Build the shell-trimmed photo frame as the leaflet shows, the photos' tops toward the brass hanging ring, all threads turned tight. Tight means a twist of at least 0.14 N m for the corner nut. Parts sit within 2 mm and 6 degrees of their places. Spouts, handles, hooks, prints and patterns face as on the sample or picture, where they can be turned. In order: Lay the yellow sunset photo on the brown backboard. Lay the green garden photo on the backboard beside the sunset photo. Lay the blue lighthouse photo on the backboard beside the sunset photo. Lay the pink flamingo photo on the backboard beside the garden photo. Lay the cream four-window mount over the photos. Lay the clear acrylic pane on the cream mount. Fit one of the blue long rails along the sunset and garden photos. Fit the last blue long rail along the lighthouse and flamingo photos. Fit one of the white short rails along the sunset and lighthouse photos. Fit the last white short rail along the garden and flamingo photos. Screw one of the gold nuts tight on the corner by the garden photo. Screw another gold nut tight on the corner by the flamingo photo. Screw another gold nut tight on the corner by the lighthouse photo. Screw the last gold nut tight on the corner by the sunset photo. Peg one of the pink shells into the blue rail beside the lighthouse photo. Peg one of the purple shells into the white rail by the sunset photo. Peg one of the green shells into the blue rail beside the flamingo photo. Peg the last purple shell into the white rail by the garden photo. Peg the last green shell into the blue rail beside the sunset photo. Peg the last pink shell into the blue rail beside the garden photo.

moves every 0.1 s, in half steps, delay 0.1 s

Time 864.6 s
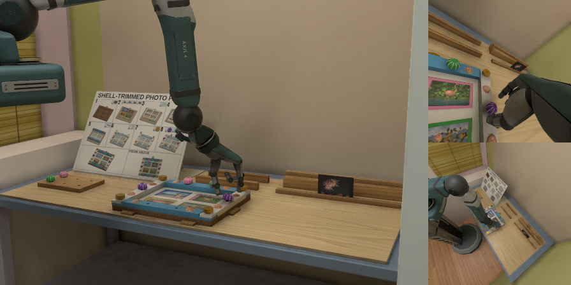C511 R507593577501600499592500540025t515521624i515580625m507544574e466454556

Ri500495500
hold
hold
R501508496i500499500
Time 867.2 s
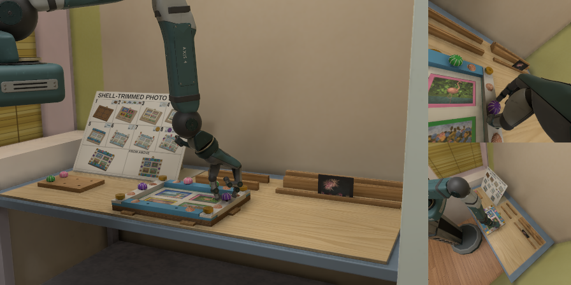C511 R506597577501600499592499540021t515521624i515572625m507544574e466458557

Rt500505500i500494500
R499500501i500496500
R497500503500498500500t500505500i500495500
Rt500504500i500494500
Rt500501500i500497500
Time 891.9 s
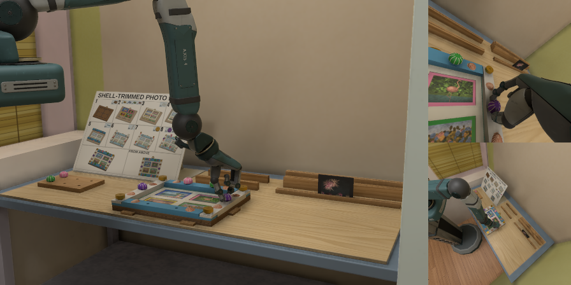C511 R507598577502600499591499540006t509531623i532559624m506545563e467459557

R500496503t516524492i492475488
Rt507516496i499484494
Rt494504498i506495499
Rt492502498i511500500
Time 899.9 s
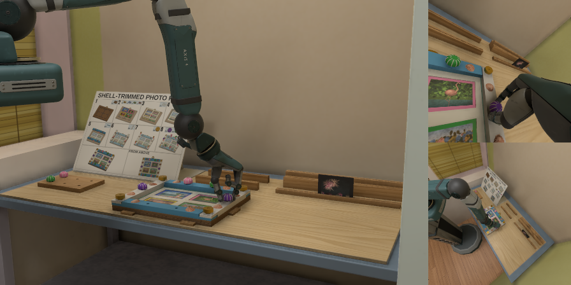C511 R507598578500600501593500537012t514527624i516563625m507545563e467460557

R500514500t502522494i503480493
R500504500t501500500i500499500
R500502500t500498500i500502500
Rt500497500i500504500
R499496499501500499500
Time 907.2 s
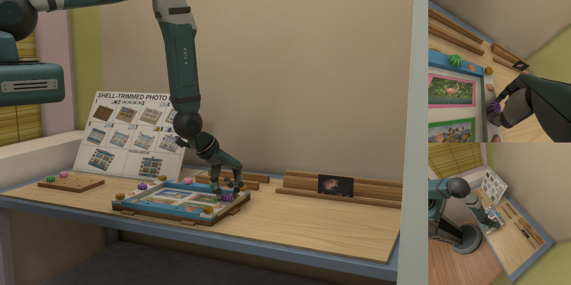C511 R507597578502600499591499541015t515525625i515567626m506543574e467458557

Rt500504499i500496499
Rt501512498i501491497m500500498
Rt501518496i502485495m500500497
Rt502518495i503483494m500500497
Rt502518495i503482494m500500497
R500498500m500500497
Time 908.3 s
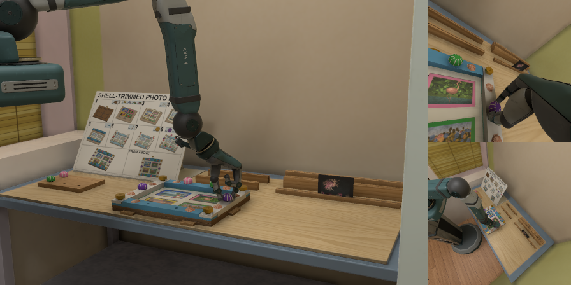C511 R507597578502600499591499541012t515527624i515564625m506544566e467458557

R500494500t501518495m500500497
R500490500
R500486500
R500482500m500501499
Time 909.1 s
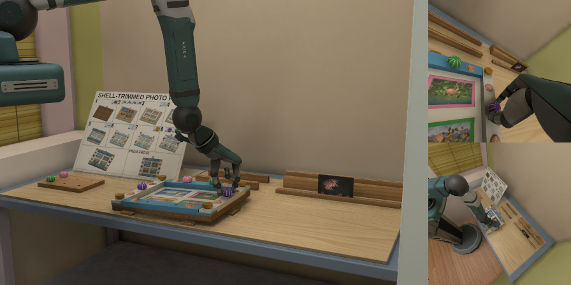C511 R507592578502600498591499542013t515527624i515564625m507545563e465454557

hold
hold
hold
R501500499
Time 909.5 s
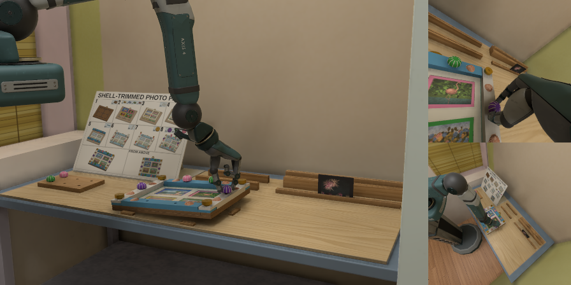C511 R507592578502600498591499542013t515527624i515564625m507545563e465453556

R499504499
R499506499
R499508499
R499508499
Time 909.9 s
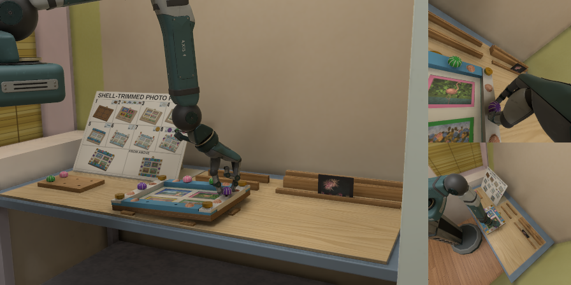C511 R507593578502600498591499542013t515527624i515564625m507545563e465454557

R499508499
R499510499
R500510500
R500508500
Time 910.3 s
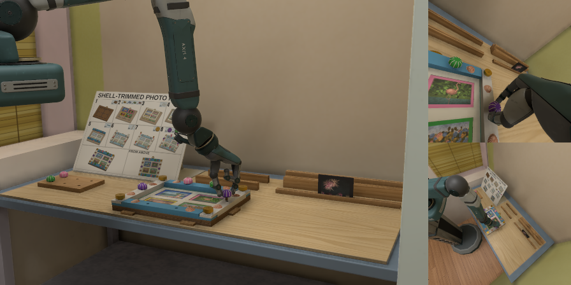C511 R507595578502600498591499542013t515527624i515564625m507545563e466456557

R500510500
hold
R499506499
hold
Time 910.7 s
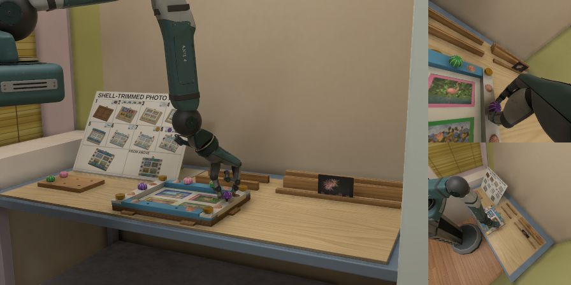C511 R507596578502600498591499542012t515527624i515564625m507545563e466457557

R499506499
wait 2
R500502500
R500498500
R500496500
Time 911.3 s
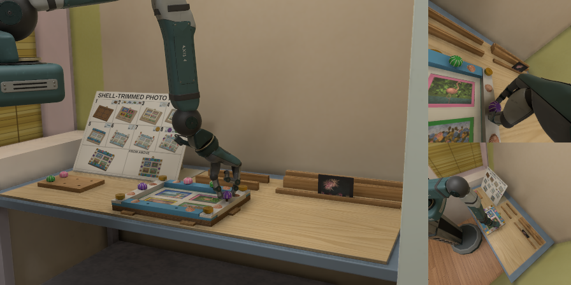C511 R507596578502600498591499542012t515527624i515564625m507545563e466457557

R500492500
R499484499
R499480499
R500486500
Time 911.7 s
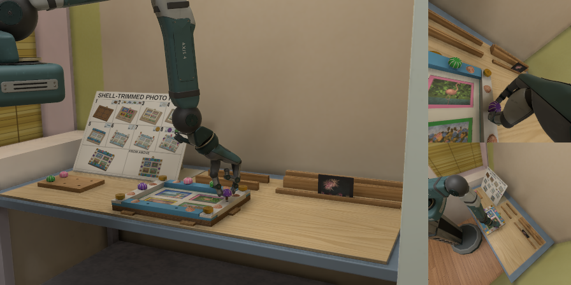C511 R507593577502600498591499542012t515527624i515564625m507545563e466455557

hold
Ri503484495
hold
hold
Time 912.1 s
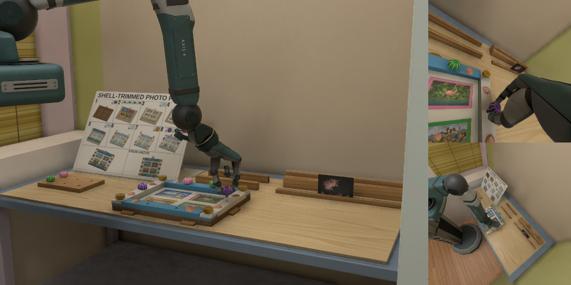C511 R507592577502600498591499542012t515527624i516564625m507545563e465454556

R500506500
R500512500
R500514500
R500512500
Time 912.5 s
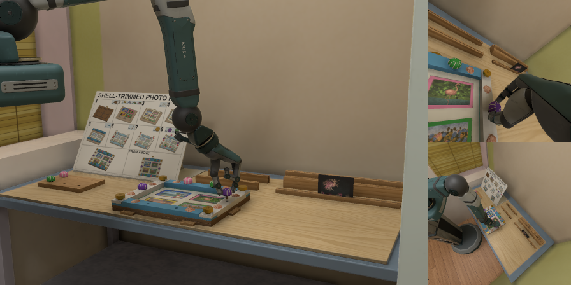C511 R507594578502600498591499542012t515527624i516564625m507545563e466455557

R500510500
R500508500
hold
hold
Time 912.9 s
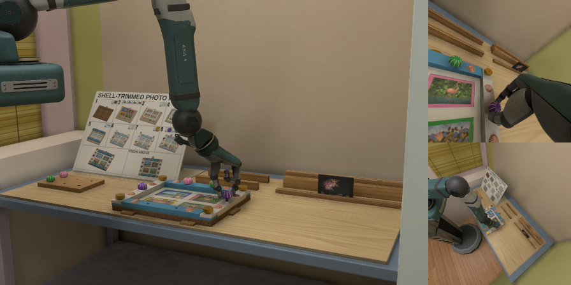C511 R507595578502600498591499542012t514527624i516564625m507545563e466457557

R499506501t503529490i504474490m500500501
R499510501t505540482i506464482
R500514500t506540481i505463481
R500518500i503463480m500500499
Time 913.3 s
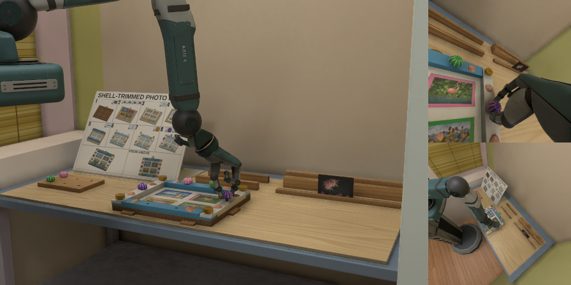C511 R507596578502600498591499542011t511529624i517564625m507545564e466457557

R500522500t509539482i505463481
R501524499t510539482
R501526499t508539482i507462480
R500528500
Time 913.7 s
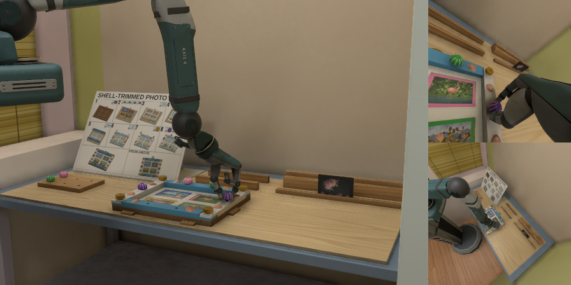C511 R507597578503600498591498542011t513528624i516564625m507545563e466458557

R500528500
R500528500
hold
hold
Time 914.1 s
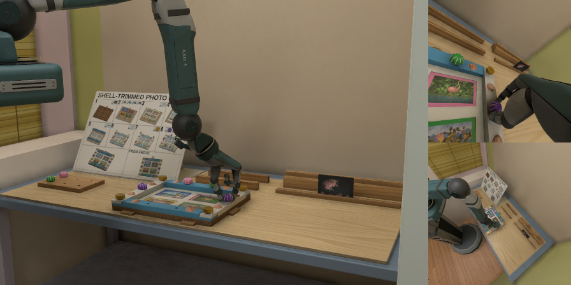C511 R507598578503600498591498542011t512528624i516563625m507545563e467460557

hold
R501514499t505531488i505471487
R501508499t502511497i502490497
R500506500t500499500i500501500
R499504499t500497500i500503500
R499486499t500496500i500505500
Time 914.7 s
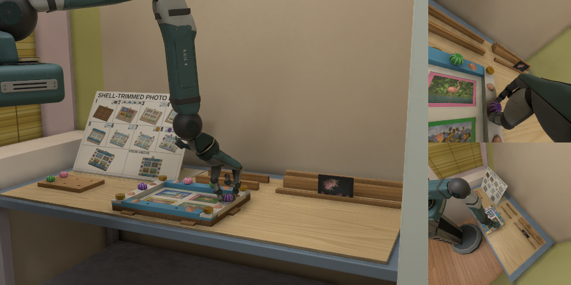C511 R507598578502600498591499542014t513526624i516565625m507545563e467459557

R500464500t501492500i499510500m500499505
R499444501t502494500m500498507
R489438506500498500500t502497500i499504500m500499509
R454454524500490500500
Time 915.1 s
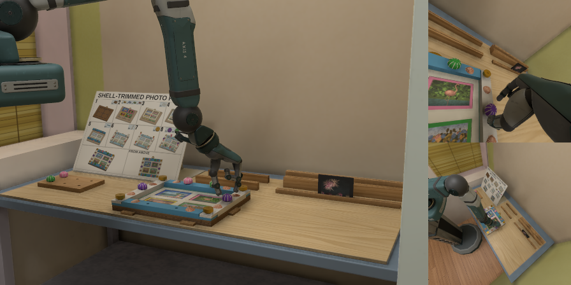C511 R507590578502600498591499542025t514519624i515575625m507543568e464450556

R414478544500482500500m500501504
R385496558500476500500
R374502565500472500500
R372506565499470501500
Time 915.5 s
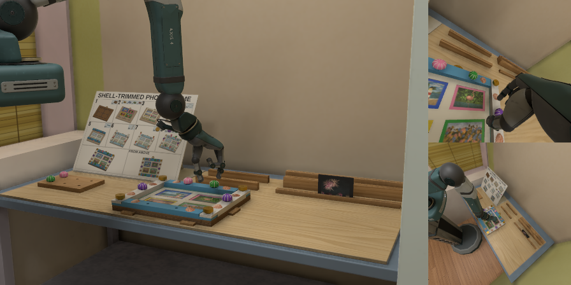C511 R492586585503600498586498552025t515519624i515574625m507544573e459446563

R372506565499468501500m500500501
R370506569500466503500
R369506570501464501500
R368506569501462501500
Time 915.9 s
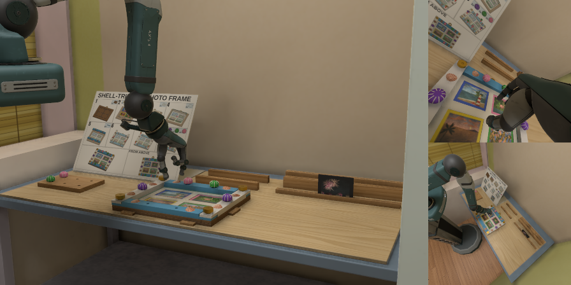C511 R463587600503600499569499572025t515519624i515574625m507544574e445446581

R369506568501460501500
R369506568500460503500
R368506569500460503500
R368504569500460503500
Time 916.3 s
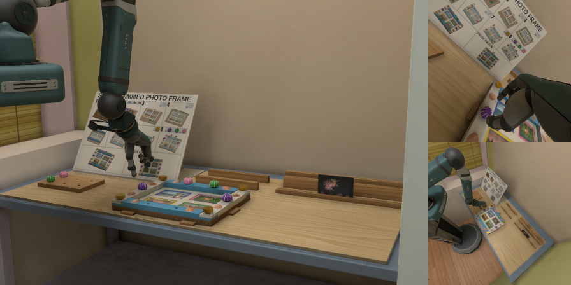C511 R437588613503600499547500588025t515519624i515574625m507544574e427447595

R368504569501460501500
R366504568501460501500
R365506569500460500500
R366506568499462501500
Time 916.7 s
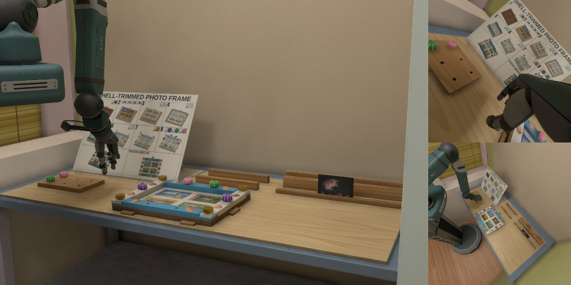C511 R411589626503600500520500598025t515519624i515574625m507544574e406448603

R366506568500464503500
R365504566500466503500
R366504565501468501500
R372504565501472501500
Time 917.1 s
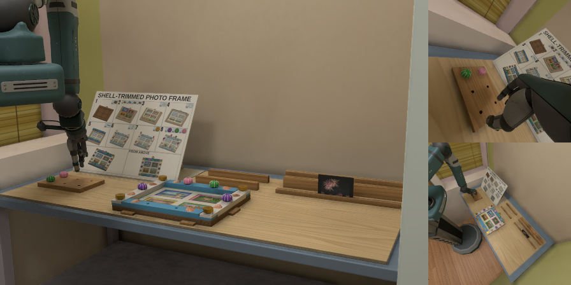C511 R385590640502600500495500600025t515519624i515574625m507544574e387449605

R380508559499476501500
R416522540499484501500
R456534519501492501500
R486528506
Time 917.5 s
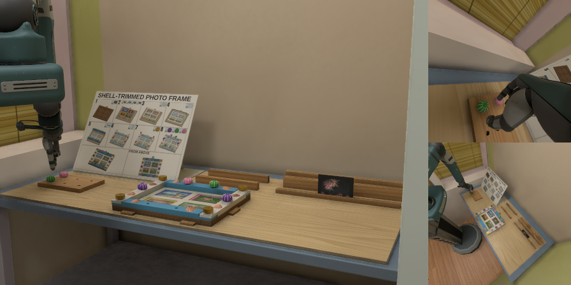C511 R365593649502600499480501598025t515519624i515574625m507544574e376455605

hold
R497500500500500500500
hold
hold
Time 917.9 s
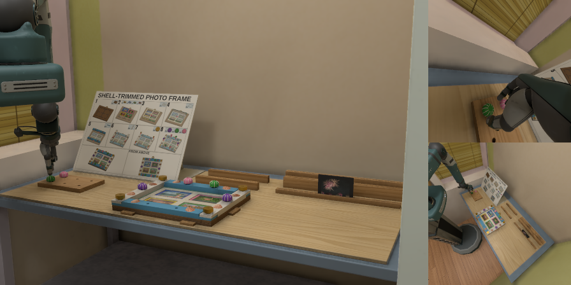C511 R364595650502600500480500598025t515519624i515574625m507544574e376456606

R500514500
R500526500
R499532501
R499530501
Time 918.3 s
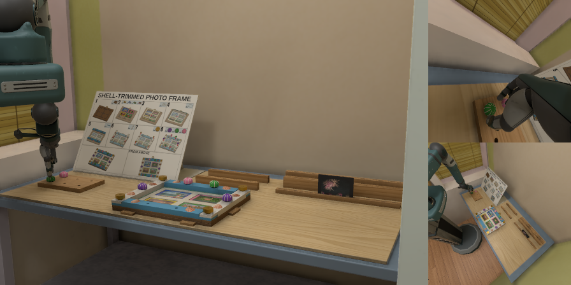C511 R364598650502600500480500598025t515519624i515574625m507544574e375459606

R500520500501498499500
hold
hold
hold
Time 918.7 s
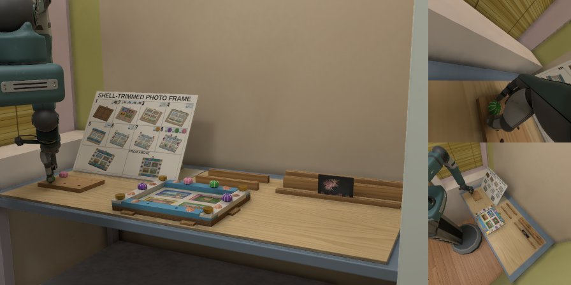C511 R364602650502600500479500598025t515519624i515574625m507544574e375463607

Rt500504500i500496500
hold
Rt500504500i500496500
Rt500503500i500496500
Rt500503500i500496500
Rt500503500i500496500
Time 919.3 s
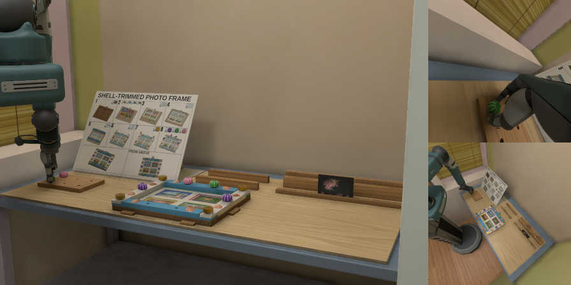C511 R364602650502600500479500598017t515524624i515569625m507544574e375463607

Rt500503500i500496500
Rt500503500i500496500
Rt500502500
Rt501509498i502491497m500500498
Rt502516496i503485495m500500497
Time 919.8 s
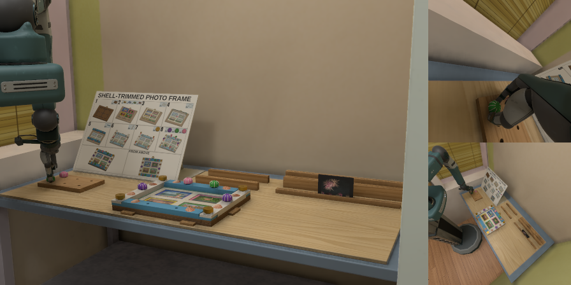C511 R364602650502600500479500598013t515526624i515565625m507544574e375463607

Rt502517495i503484495m500500497
Rt502518495i502484495m500500497
Rm500500497
Rm500500497
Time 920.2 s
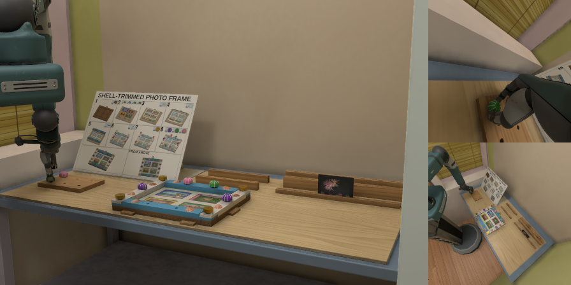C511 R364602650502600500479500598012t515527624i516565625m507544570e375463607

Rm500500497
hold
R501488499m500500497
R503468497500502500500
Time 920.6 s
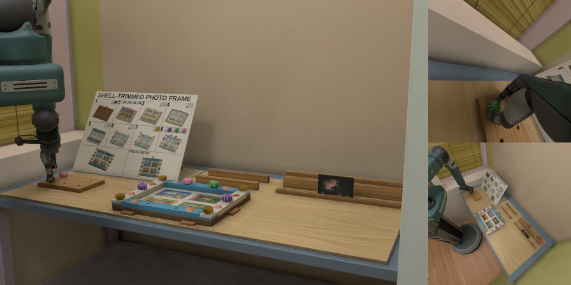C511 R364601650502600500479500598012t515527624i516564625m507544566e375462607

R523458480500506500500m500500497
R556464453500512500500
R583474429500518500500
R599480417500522500500m500501499
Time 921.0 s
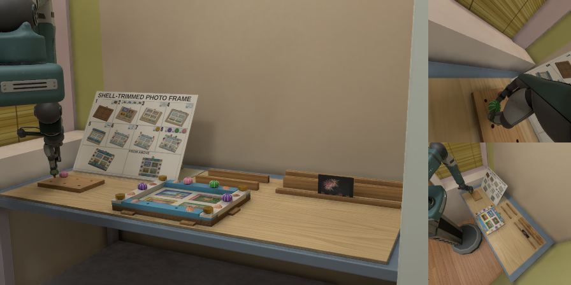C511 R373594642502600501486500599012t515527624i516564625m507544564e381454606

R605482414499524499500
R605484414499526499500
R606484415499530499500
R607486414499532499500
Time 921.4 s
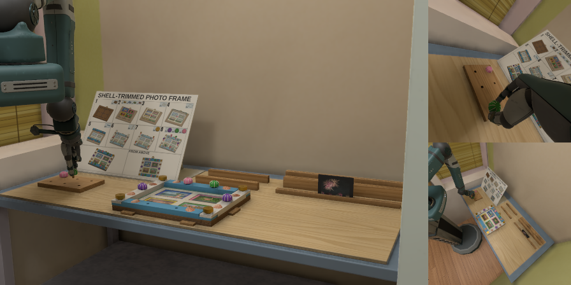C511 R394590624502600500505500600012t515527624i516564625m507545563e396450605

R607488414499536499500
R609492412499538499500
R609496412499540499500
R609502412499542499500
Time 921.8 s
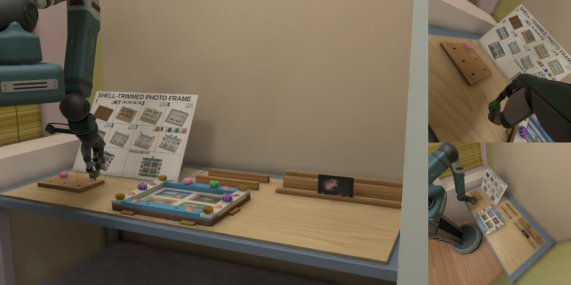C511 R415588607501600499531501595012t515527624i516564625m507545563e417450601

R610504411499546499500
R610506411499548499500
R609506412499548499500
R606506412499548499500
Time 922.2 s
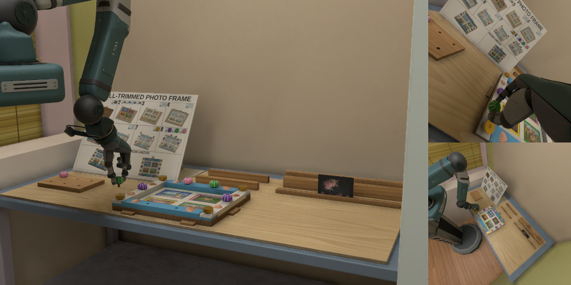C511 R436589589501600498560501580012t515527624i516564625m507545563e440453589

R596508420499544499500
R581510431499536499500
R558516450499524499500
R533522473499512499500
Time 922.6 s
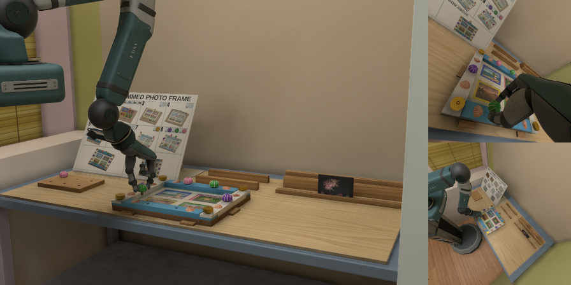C511 R452591576500600498578501562012t515527624i516564625m507545563e456455574

R512520489
hold
R501504499
hold
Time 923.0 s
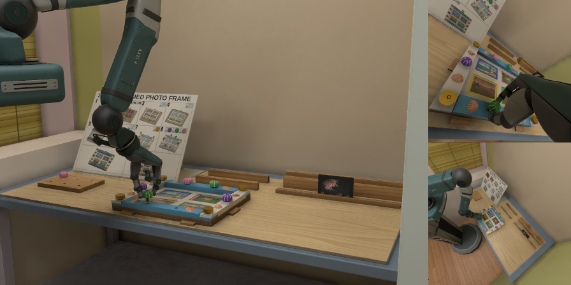C511 R453594575500600497579501561012t515527624i516564625m507545563e457458573

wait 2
R501500501
R501502501
R501506501
R500508500
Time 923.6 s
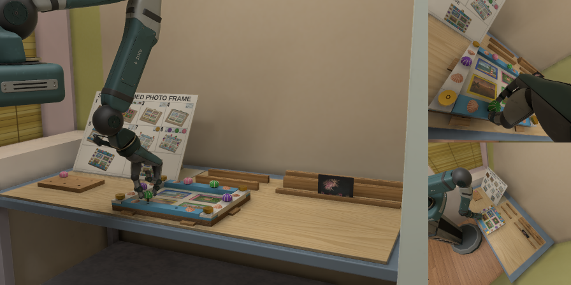C511 R454594575500600497579501561012t515527624i516564625m507545563e457459573

R500508500
R500508500
hold
hold
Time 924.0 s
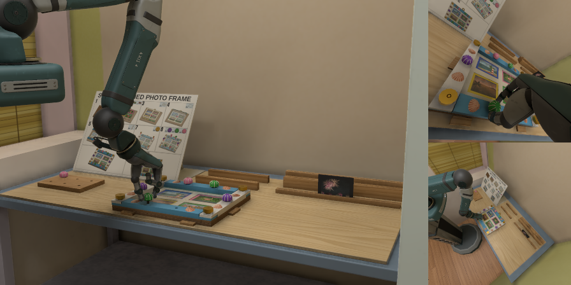C511 R454596575500600497579501561012t515527624i516564625m507545563e458460573

hold
R500506500t504526491i504475491
R500508500t505533487i505469486
R500512500t505534486i504468485
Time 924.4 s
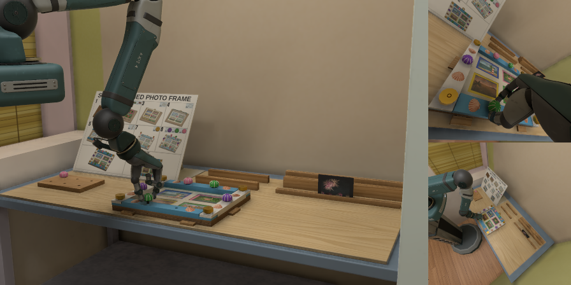C511 R454596575501600497579501561012t515528624i518564625m507545563e458460574

R500516500
R501520501
R503520500
R503520500
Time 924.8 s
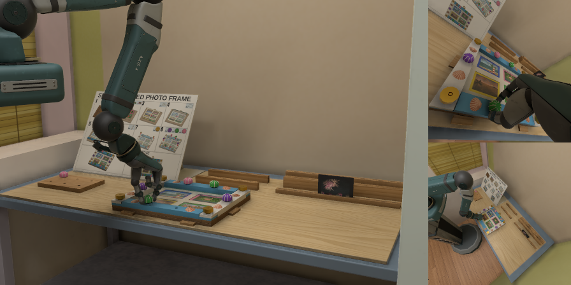C511 R454598575500600497579501561011t515528624i516564625m507545563e458462574

R501520501
hold
hold
R501512501t503526491i504475490
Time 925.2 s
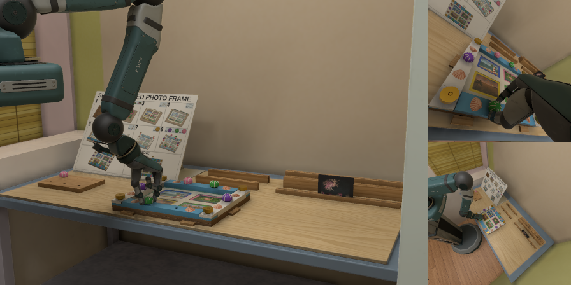C511 R454598575501600498579500561012t515527624i516563624m507545563e458463574

R500506500t501509498i501491498
R501504499t500499500i500501500
R501502499t500497500i500503500
R501486499t500496500i500505500
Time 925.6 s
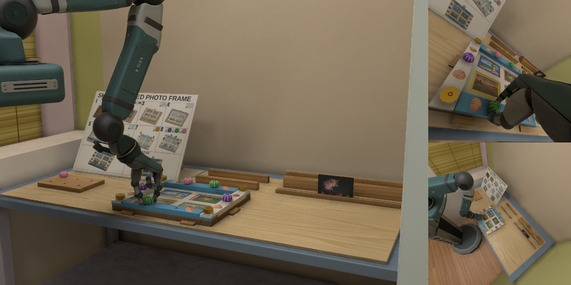C511 R454598575501600497579501561016t515524624i515565625m507545563e458463574

R500466500t500493500i500510501m500499505
R500448500t500495500i500507500m500498507
R495444506500498500500t500498500i500504500m500498507
R472454531500486500500m499500506
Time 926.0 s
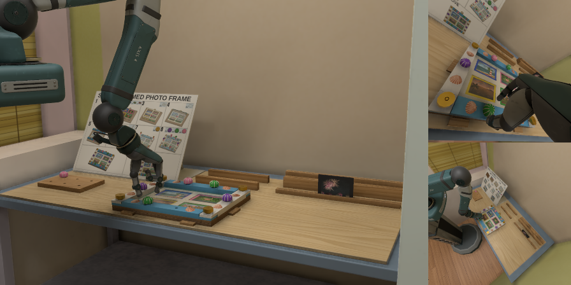C511 R454591575501600497579501561024t515519624i515573625m507543568e457456573

R444472560500472500500
R422490583500460500500m500501503
R411500595500456500500
R407506600501454501500
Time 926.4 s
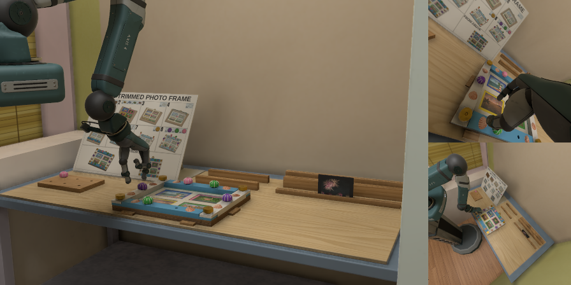C511 R440586590501600497561501579024t515519624i515574625m506543574e441449586

R403506601501456501500
R402506603501458501500
R402506603501460501500
R403506601501462501500
